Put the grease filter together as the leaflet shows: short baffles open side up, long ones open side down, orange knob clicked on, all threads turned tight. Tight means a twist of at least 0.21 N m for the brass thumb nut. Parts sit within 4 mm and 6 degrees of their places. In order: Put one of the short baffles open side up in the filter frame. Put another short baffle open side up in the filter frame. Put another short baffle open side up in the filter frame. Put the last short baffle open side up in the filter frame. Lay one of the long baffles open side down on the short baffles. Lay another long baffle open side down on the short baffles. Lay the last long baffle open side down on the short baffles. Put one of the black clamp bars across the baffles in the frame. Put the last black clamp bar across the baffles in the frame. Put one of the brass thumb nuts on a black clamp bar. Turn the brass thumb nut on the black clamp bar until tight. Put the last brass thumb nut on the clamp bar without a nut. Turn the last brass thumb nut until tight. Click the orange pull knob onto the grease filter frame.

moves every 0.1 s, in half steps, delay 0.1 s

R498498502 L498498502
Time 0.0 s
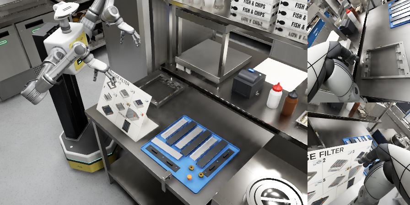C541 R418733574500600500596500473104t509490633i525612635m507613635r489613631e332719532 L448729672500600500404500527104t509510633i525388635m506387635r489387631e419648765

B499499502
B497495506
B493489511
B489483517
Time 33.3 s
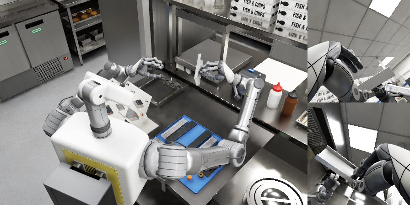C541 R553690521406522527478403503000t517543634i526556636m507557635r489547560e573740439 L497693530593524472478597510048t513481634i525417635m507417636r489456570e375742517

R561474452490500463500t501514495 L447524503517504533500
R559476451490500463500t501514495 L449526501518504535500
R557480451488500464500t501514495 L451528500516504536500e449422509
R555486452488504464500t501514495 L457532501514500536500
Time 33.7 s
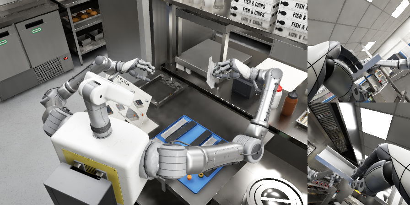C541 R567686511416549524452413511000t517543634i526556636m507557635r489547560e586725431 L485700531583550474455586523048t513481634i525417635m507417636r489457571e359726519

R555492452488508464500t501514495 L467536501512498536500
R553500450489510466500t501514495 L478540501510496537500
R551508452489514468500t501514495 L490546500506492538500
R550516457489518470500t501514495 L502552500502488538500
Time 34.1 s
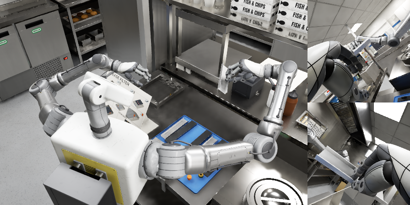C541 R580686501434571524433429522000t517543634i526556636m507557635r489547560e594713423 L479710532567572481433569528048t513481634i525417635m507417636r489457571e350710520

R546524458488520472500t501514495 L514556499497486535500
R541530461486524474500t501514495e520484439 L526558499492484532500e527454523
R537532464486526474500t501514495 L536562496490480529500
R537534464487526476500t501514495 L543568493489476527500
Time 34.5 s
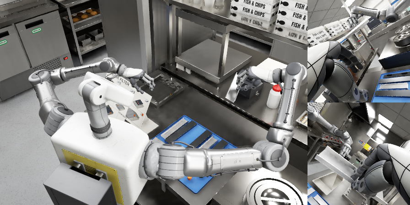C541 R591693492454585526425447541000t517543634i526556636m507557635r489547560e599709410 L482723532547587483415550517048t513481634i525417635m507417636r489457571e352698523

R537534464485526477500t501514495 L544572487491474524500
R538534465483526479500t501514495 L544576478494472522500e549530520
R538534465483526479500t501514495 L542580469496470519500e550576512
R536536466483526479500t501514495 L541582461499468515500
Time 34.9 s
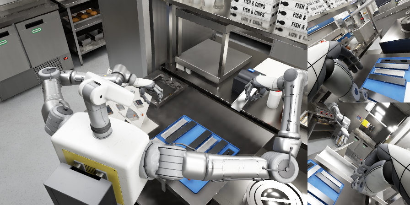C541 R601702485474594522428466560000t517543634i526556636m507557635r489547560e601707396 L491740529533593485406533496048t513481634i525417635m507417636r489457571e361697528

R536536468481526479500t501514495m499495498 L540582457502466512500
R536536468480526482500t501514495 L538580455504466511500
R534534468480524484500t501514495 L537578451506464509500
R533530471483522485500t501514495m500494497 L536578447506464509500
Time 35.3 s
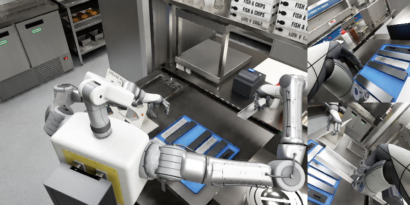C541 R610711477491599511438486577000t517543634i526556636m506557636r489547560e602705385 L500758521526596494407523473048t513481634i525417635m507417636r489457571e373722527

R528526476483520489500t501513495 L534578448506464511500
R521520481486516491500t501513495 L532578448506464511500
R512512487492510493500t501513495 L530578449507464513500e583586450
R501502496497504496500t501513495 L530578449503464516500e587572449
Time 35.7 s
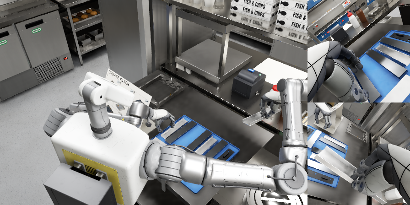C541 R617716472499600500449499586000t517543634i526556636m507557635r489547560e602702379 L507775511518598504415518450048t513481634i525417635m507417636r489457571e388746517

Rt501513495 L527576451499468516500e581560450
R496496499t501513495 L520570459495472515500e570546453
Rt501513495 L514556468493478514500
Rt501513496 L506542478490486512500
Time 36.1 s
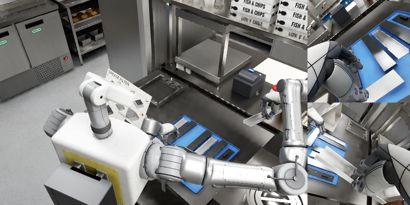C541 R617717472500600500449500586000t517543634i526556636m507557635r489547560e602702379 L512791502506600505428507431048t513481634i525417635m507417636r489457571e404759507

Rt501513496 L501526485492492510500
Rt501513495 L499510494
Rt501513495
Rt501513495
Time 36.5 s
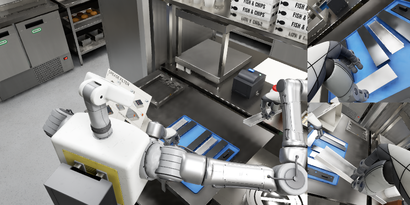C541 R617717472500600500449500586000t517543634i526556636m507557636r489547560e602701379 L512797500500600500431500427048t513481634i525417635m507417636r489457571e410762503

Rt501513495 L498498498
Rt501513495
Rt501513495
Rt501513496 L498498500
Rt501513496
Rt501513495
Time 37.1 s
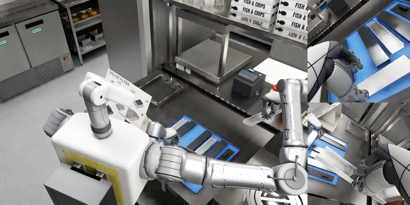C541 R617717472500600500449500586000t517543634i526556636m507557635r489547560e602702379 L512797500500600500431500427048t513481634i525417635m507417636r489457571e410762503

Rt501513495
R496496499t501513495
Rt501513495 L498494498t500498500i500501500m499502500
R496498499t501513495 L501476494t501495500i500505500m499505500
R496498499t501513496 L507458486m500505500
Rt501513496 L522456471t500499500i500501500m500501500
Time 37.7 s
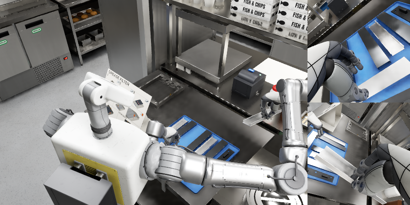C541 R617717472500600500449500586000t517543634i526556636m507557635r489547560e602702379 L513793499500600500431500427042t514478634i525420635m507420636r489457571e410761503

Rt501513496 L533470460498498500500t500494499i500502500m500503499e554494493
Rt501513495 L531500463t500499500i500501500m500501500
Rt501513495 L522530471t500497500i500502500m500502500
Rt501513495 L510540481t501489498i500506499m500506499r500500498
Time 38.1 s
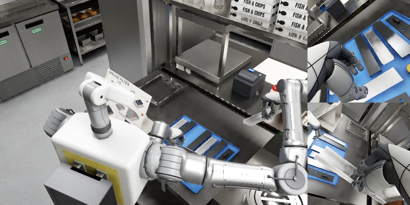C541 R617717472500600500449500586000t517543634i526556636m507557636r489547560e602701379 L520790492500600500432499427036t514475634i525422635m507423635r489457571e419761501

Rt501513495 L504532489t500501500i500501500m500501500r500500501
Rt501513495 L499518496m500498500r500500501
Rt501513495m499493496
Rt501513495 L498500498
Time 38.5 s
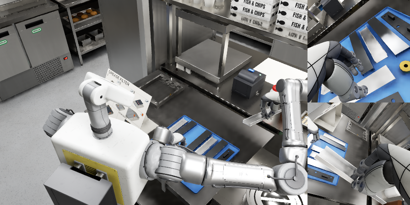C541 R617717472500600500449500586000t517543634i526556636m507557635r489547560e602701379 L521796490500600500432499427034t515474634i525424635m507424635r489457571e420763498

Rt501513495
Rt501513495m499494497 L498500498
Rt501513495 L498512498
Rt501513495 L498524498502500498500
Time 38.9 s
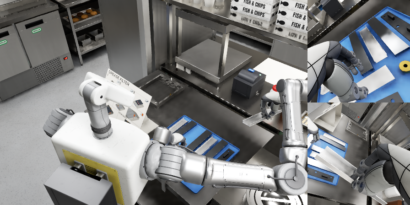C541 R617717472500600500449500586000t517543634i526556636m506557635r489547560e602702379 L521797490500600500432499427036t514476634i525424635m507423635r489456572e420763498

Rt501513495 L498528498
Rt501513495 L496528499e496502499
Rt501513495 L496522499
Rt501513495 L498514498
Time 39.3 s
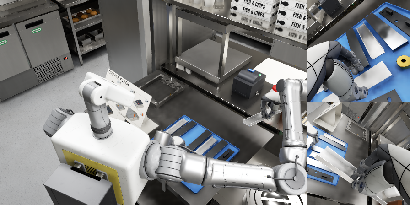C541 R617717472500600500449500586000t517543634i526556636m506557635r489547560e602702379 L521803490500600500432500427036t514476634i525424635m507423635r489456572e419765497

Rt501513495
Rt501513495 L498500498
Rt501513496
Rt501513496
Rt501513495 Lt500502500i500497500m500498500
Rt501513495 L498500500t499505500i500494500m500495500
